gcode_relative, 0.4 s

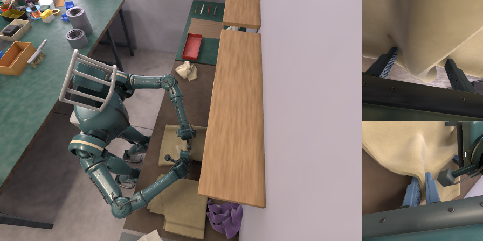R 505 -84 860, 0 67 -74, -1 74 67, 11. L 480 94 807, -8 52 -85, -99 -13 1, 88. Base. Camera 562 -510 1929, -10 52 -85, 98 19 0

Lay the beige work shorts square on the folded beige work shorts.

T1 G91 G1 X0.0 Y0.0 Z0.0 A0.0 B0.0 C0.0 S6.0
T2 G91 G1 X2.0 Y-0.1 Z0.1 A0.0 B0.1 C0.0 S82.1
